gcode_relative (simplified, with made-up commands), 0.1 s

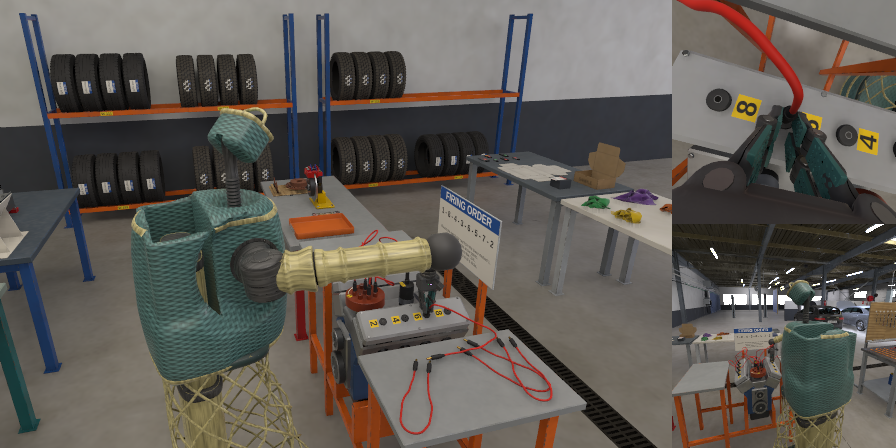R 790 -30 74, 2 0 -100, -98 18 -2, 15. Base. Camera -282 -1453 1128, 39 84 -37, 90 -43 -1

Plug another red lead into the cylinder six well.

G91 G1 X0.8 Y-0.5 Z-0.2 A0.3 B1.0 C0.5 S0.8
